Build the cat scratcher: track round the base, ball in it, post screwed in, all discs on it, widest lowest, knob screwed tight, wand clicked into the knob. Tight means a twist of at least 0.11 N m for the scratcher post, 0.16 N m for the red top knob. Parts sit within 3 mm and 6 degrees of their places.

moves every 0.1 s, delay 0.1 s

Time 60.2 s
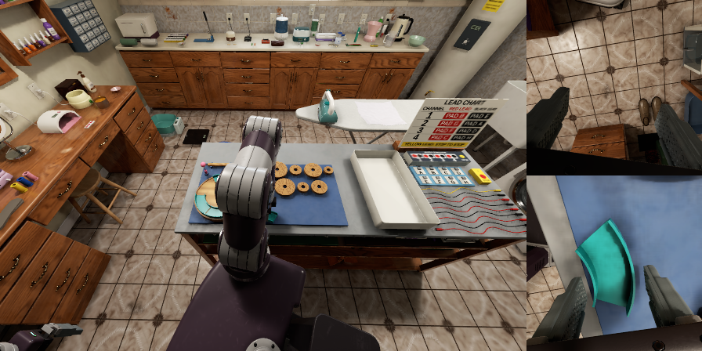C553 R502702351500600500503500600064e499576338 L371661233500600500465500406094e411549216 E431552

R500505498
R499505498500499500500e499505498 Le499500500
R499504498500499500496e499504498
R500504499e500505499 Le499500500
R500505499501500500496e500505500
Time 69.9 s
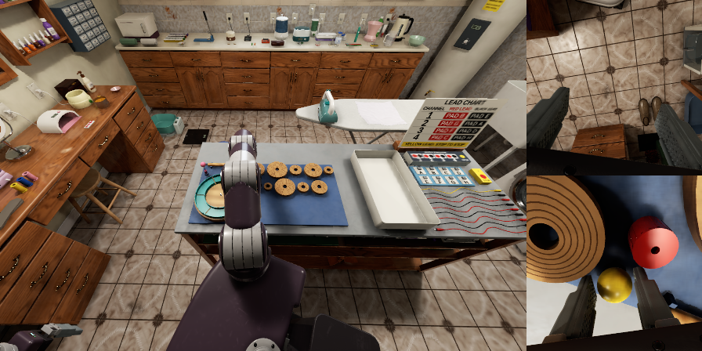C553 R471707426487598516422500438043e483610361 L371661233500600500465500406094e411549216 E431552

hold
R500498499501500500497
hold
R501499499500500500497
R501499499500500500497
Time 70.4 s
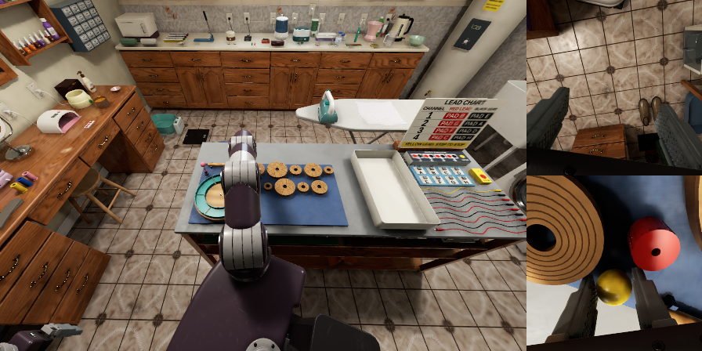C553 R471708426487598517422500438038e483610361 L371661233500600500465500406094e411549216 E431552

R501499499500500500497
R501498499500500500497
hold
R500499498500500500497
R500499498
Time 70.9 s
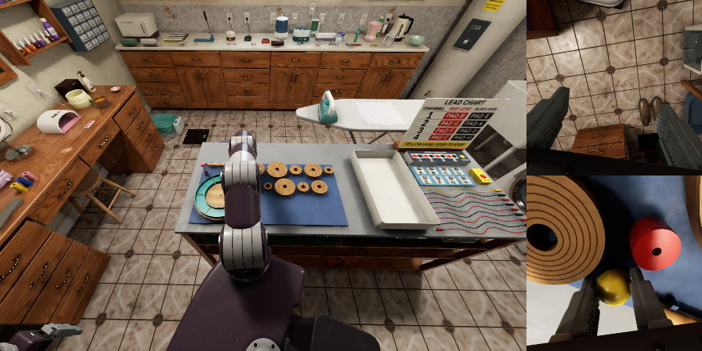C553 R471708426487598516422500438035e483610361 L371661233500600500465500406094e411549216 E431552

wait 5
R501498499
hold
hold
R500484498
R500470496500501500500
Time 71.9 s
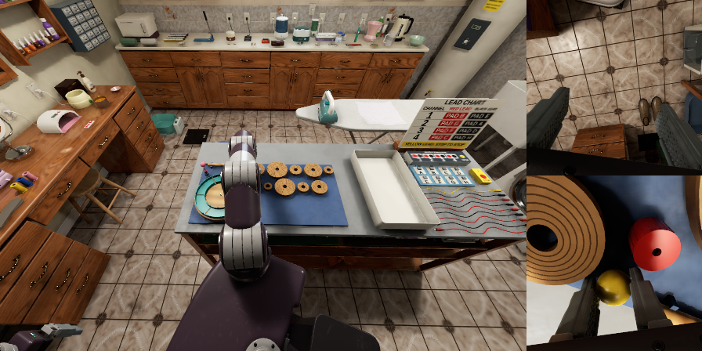C553 R471705426487598516422500438035e483607360 L371661233500600500465500406094e411549215 E431552

R496462486499504499500
R492464472498508499500
R486476456497513498500
R481490442495516498500
R479497436494517498500e481473473 Le499500500
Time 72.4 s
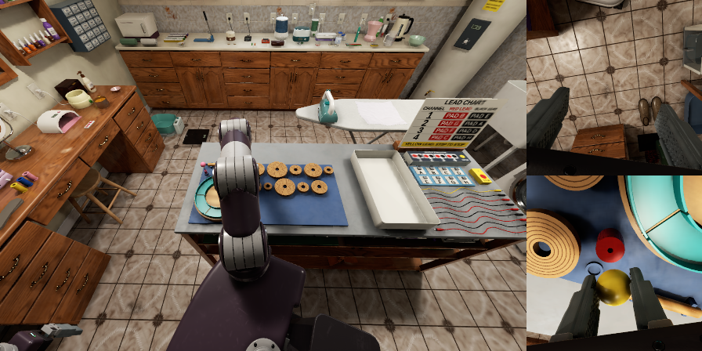C553 R465692409492599515412500453035e478585352 L371661233500600500465500406094e411549216 E431552

R479499435494518498500
R479499434494518498500
R479499433493519498500
R478498434493518499500
R478499435494517500500
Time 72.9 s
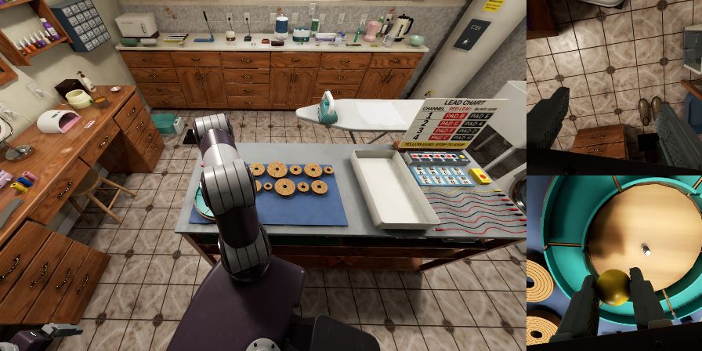C553 R453692375499600506401500485035e468575337 L371662233500600500465500406094e411549216 E431552

R481500440495514500500
R483502448496511500500
R488510462497507500500
R493516476
R497512488498501501500
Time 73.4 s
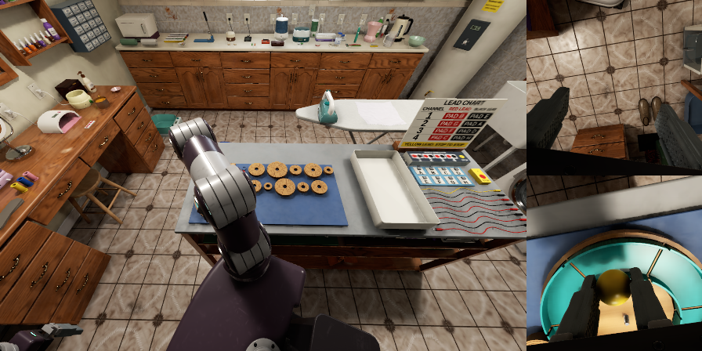C553 R445697351501600501400501502035e460574329 L371662233500600500465500406094e411549216 E431552

hold
hold
hold
R500502499
R500506500
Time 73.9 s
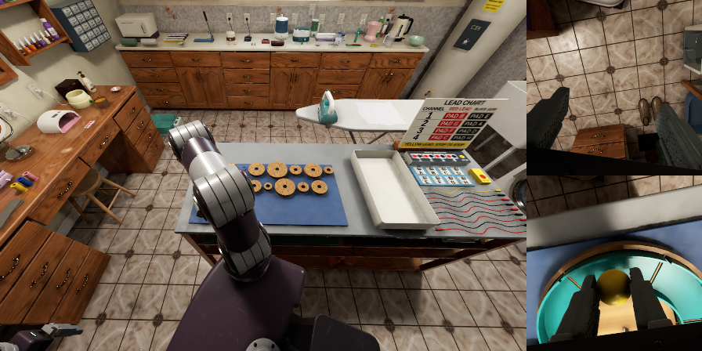C553 R445697351500600500400500502035e459575330 L371661233500600500465500406094e411549216 E431552

R500509500
R500510500
R500509500
R501507499
R501503499
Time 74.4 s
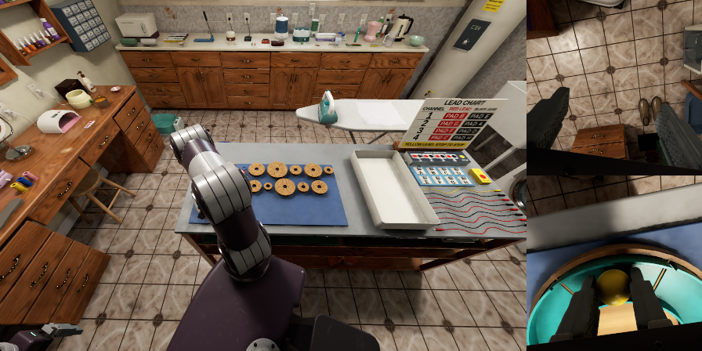C553 R445703351500600500400500502035e458579332 L372662233500600500465500406094e411549216 E431552

hold
hold
R501499499500501500511 L504500511501513506497
R501497499 L507501524502525512500
R501486500 L509500530503530515497
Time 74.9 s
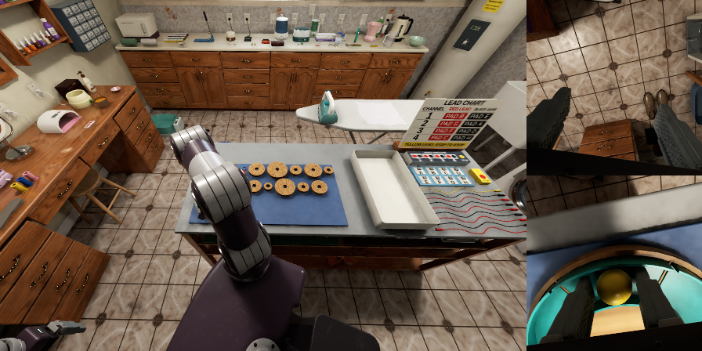C553 R445703351500600500400500503046e458579332 L373662238492600502448497414091e415548218 E431552

R501474503500501500497 L509500530504530515500
R500470516501508502500 L508500530504529514497
R498474533502517504500 L508500530504529514500
R498485549504527505497 L510500533505529515497
R498496560505534506500 L512500536506529515500
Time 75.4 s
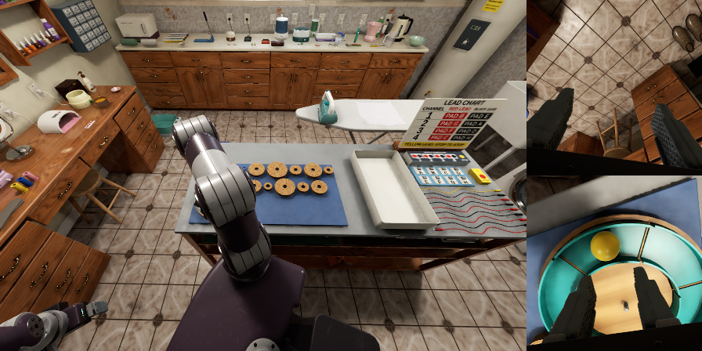C553 R444691365495600504404495527040e463572333 L377662255470594519414482453082e423549222 E431552

R499500562507537506497 L514500536507530515497
R499500560508537505500 L514500536507530516500
R499500558509538504497 L513500536507529516497
R500500558510538503500 L513500537508528516500
R500501559510538502497e498512510 L514499538509528516497e504518502
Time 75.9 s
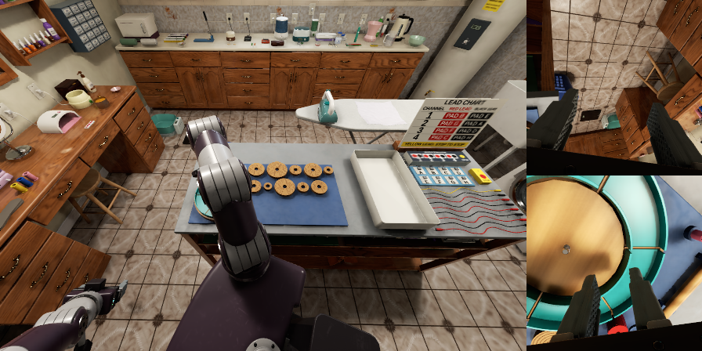C553 R443691397495598520444480580034e464582344 L383663275462579548409458499076e436563216 E431552

R501502560510538501500e496513511 L515498539510528517500e494511512
R501509557509534499500 L515498539511527518497e488509518
R501516550508529498500 L516498539511526518500
R501518538507522498500 L516498540512526518497e485516522
R501516527506515499500 L518497540513526518500
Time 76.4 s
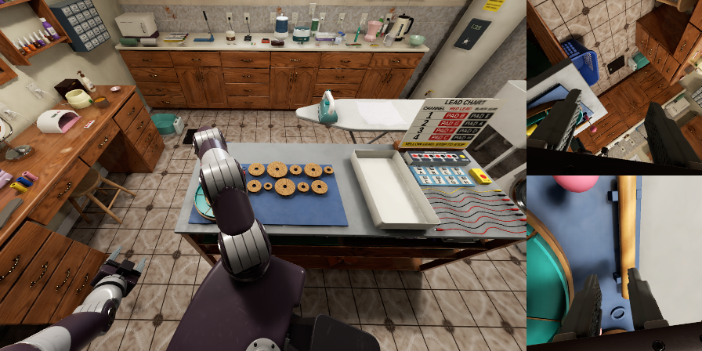C553 R444697424512594531496469595031e460602354 L391662297471557577435429528067e431570225 E431552

R500510514504508499500 L519497540515525518497
L520497541516525518500
L520497541517525517497
L522498540518524517500
L523500539520523516497
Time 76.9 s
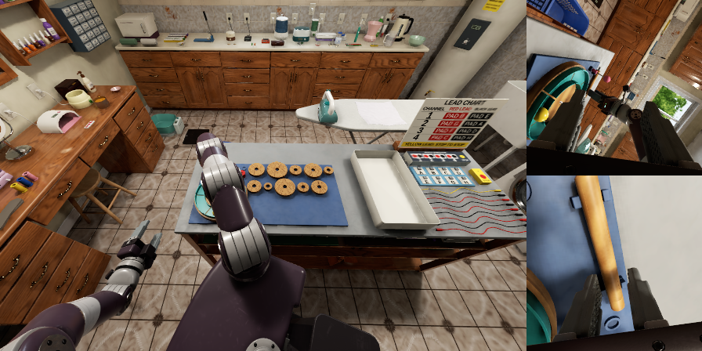C553 R444700428515593533503466594031e459608355 L402662320497527596477406525061e424587236 E431552

L524501537520522514500
R501499499 L525503534518519512497
L524505531516516509500
L521506523510512505497
L516506516504507502500
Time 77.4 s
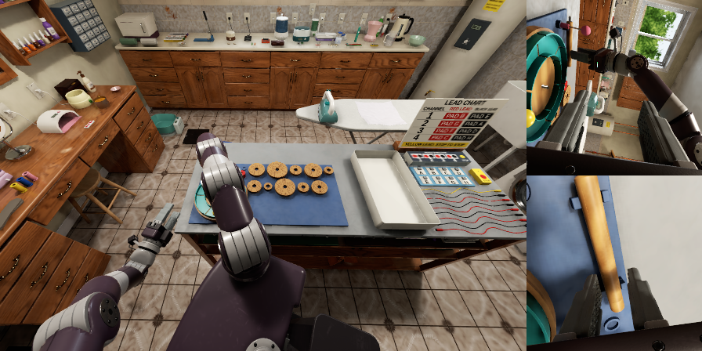C553 R444700428515593534502466594031e459608355 L414664338527501596500400501052e421609247 E431552

L510503508501503500497
L503501501500500500500
L500499499500499500497
hold
L500499499500500500497
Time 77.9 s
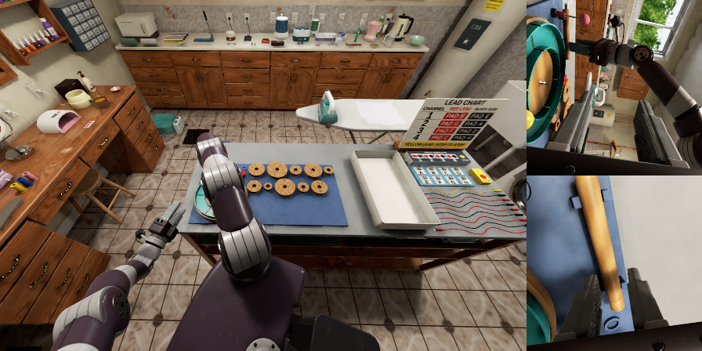C553 R444700428515593533503466594031e459608355 L416665341529500596500400500046e422611249 E431552

hold
L501499499500500500497
hold
L501498498500500500497
L500498498
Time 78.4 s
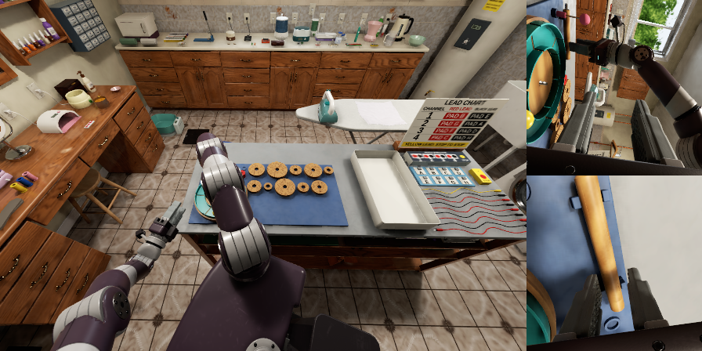C553 R444700428515593533503466594031e459608355 L416665341529500596500400500037e422611249 E431552

R500500498 L500499499500500500497
R499501497
R498502496 L501499499500500500497
R498502496500500500495
R500503498
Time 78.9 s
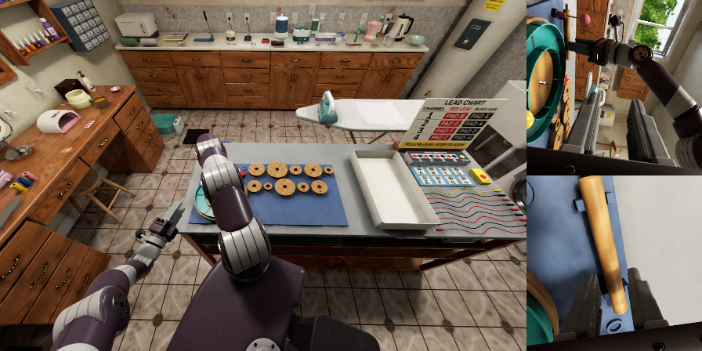C553 R443702427515593533503466594029e458609355 L416665341529500596500400500031e422611249 E431552

R501504500
R502505500
R502504500
R501503501
R501504500
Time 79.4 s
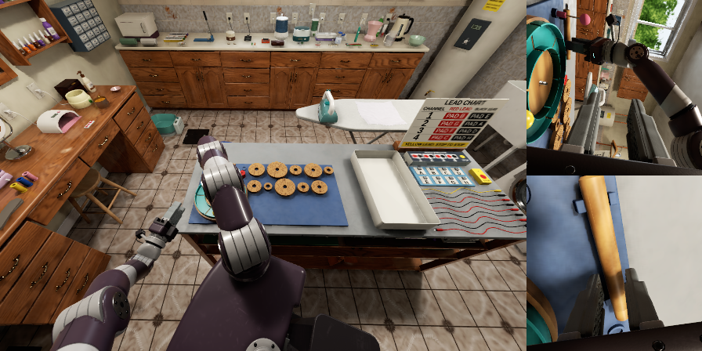C553 R444705428515593533502466594026e458613355 L416665341529500596500400500031e422611249 E431552

R502504500
R502504501
R501503501
R501502500e502513497 Le500500501
hold
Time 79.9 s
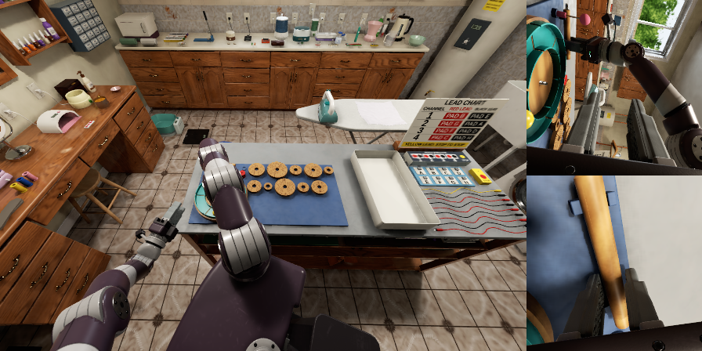C553 R444707429515593533503466594026e459617355 L416665341529500596500400500031e422610249 E431552

hold
R501498499501500500494
hold
R500498498500500500494
hold
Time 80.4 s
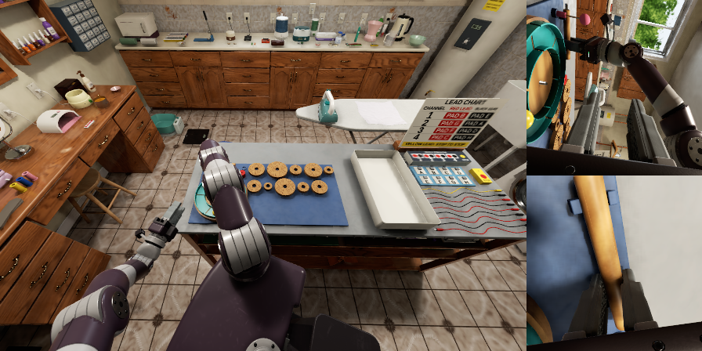C553 R444707429515593534502466594019e459617354 L416665341529500596500400500031e422610249 E431552

R500498498500500500494
R501498498
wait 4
Re499497503
Re498492506
Re497491507
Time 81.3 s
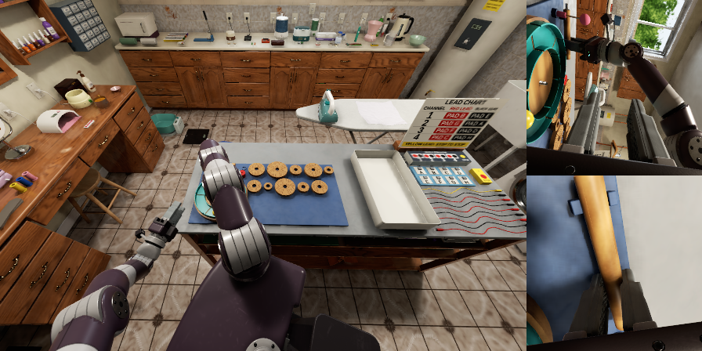C553 R444707429515593534502466594019e459615356 L416665341529500596500400500031e422610249 E431552

Re497493506
Re498495505
R500490498
R501476498
R500466497502499502500
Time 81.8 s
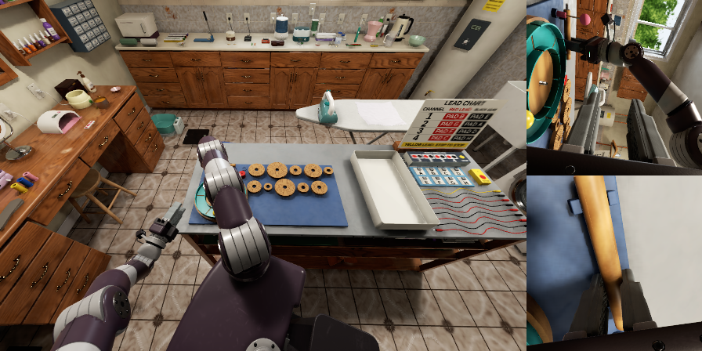C553 R444706429515593534502466594019e458609357 L416666341529500596500400500031e422611249 E431552

R500464496504497505500
R500466493505496508500
R499470488506495511500
R499476482506495514500
R499482475505495516500
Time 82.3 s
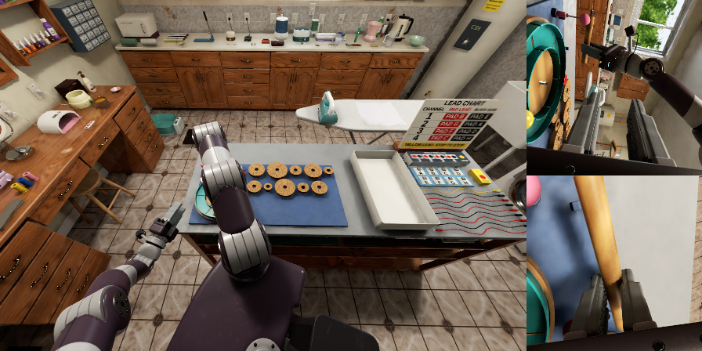C553 R443689426500590543501457590019e463587353 L416666341529500596500400500031e421611249 E431552

R501487473505496516500
R501492471504497517500
R499495468502498519500
R497496465501499521500
R498494466501500522500
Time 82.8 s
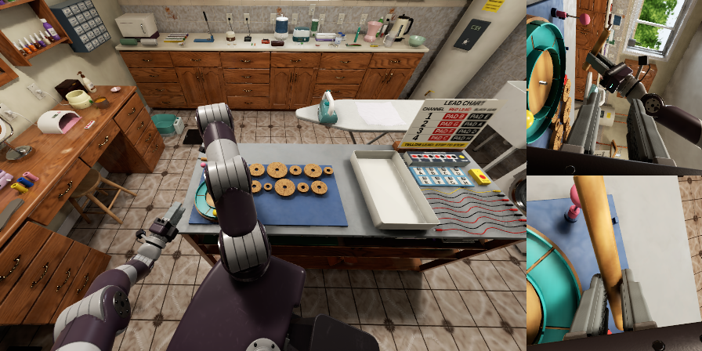C553 R443684412470582549511452587019e471574351 L416666341529500596500400500031e421611249 E431552

R499494468500501523500
R500494470500502524500
R500493471500504524500
R500493471500505526500
R501492470500506527500 L500499498
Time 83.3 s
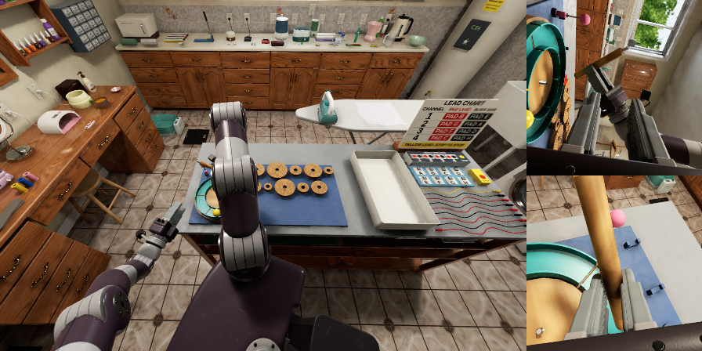C553 R443681395439560553537463585019e480578353 L416666341529500596500400500031e421611250 E431552

R501492470500507528500
R501494472499507528500
R502498474499508529500
R503505475499508530500
R503512480500507525500
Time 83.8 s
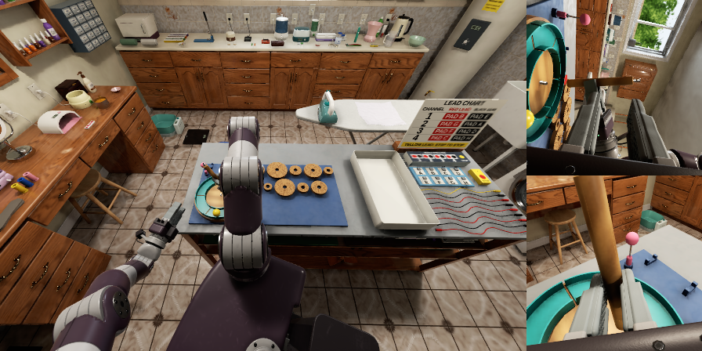C553 R443679382426529560559487579019e487598359 L416666341529500596500400500031e421611250 E431552

R503517488500505516500e503552513
R502515494500502507500e501535511
R501508497
hold
hold
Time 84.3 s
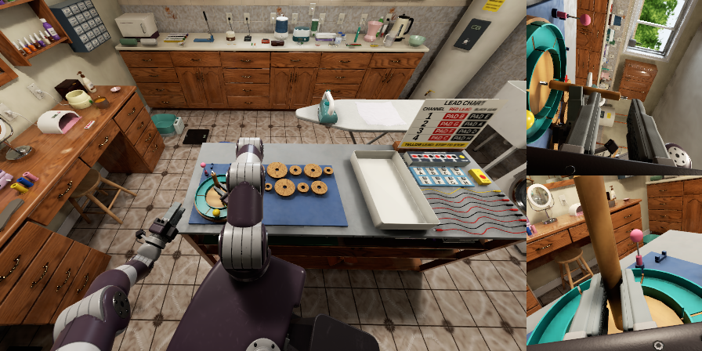C553 R444686377425514564565500576019e489612362 L416666341529500596500400500031e421611249 E431552

hold
R501501499
R501503499
R500503498
R500501498
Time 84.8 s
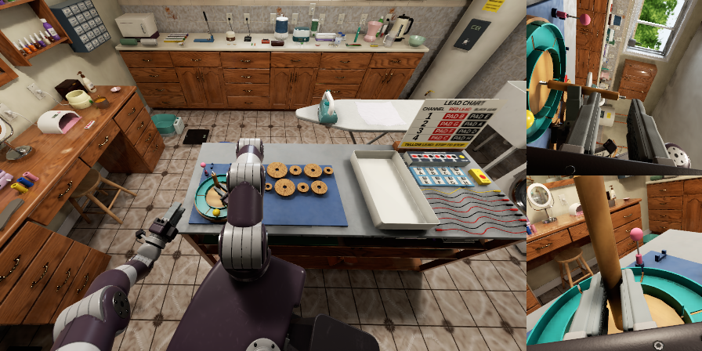C553 R444687377425514564565500576019e489614362 L416666341529500596500400500031e421611250 E431552

R501501499
R501502499
R501502499
R500503499
R500503499
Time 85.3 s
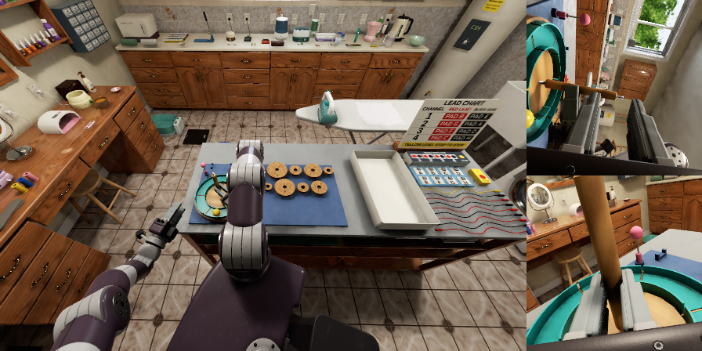C553 R444688377425513564565499576019e488615362 L416666341529500596500400500031e421611250 E431552

hold
hold
R500498499
R500494499
hold
R500496498
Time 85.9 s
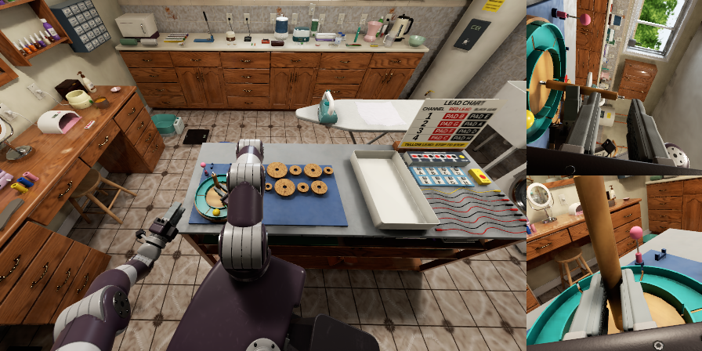C553 R444687377425515564565499576019e489613362 L416666341529500596500400500031e421611249 E431552

hold
hold
hold
R501500500
R502501500
